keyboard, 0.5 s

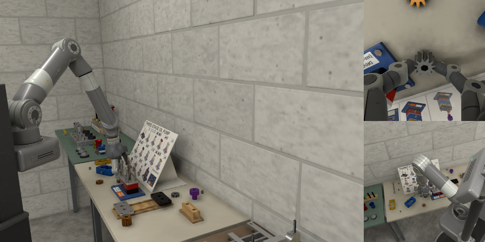R -340 606 1572, 10 99 -1, 5 0 100, 29, tips 0 -27 175, 30 111 168, 0 25 177, -30 112 167. Base. Camera 645, -1 21 98, 100 3 0

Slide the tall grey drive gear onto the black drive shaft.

> r45 s1 e6 x15 index 0 -12 7 ring 0 -9 5
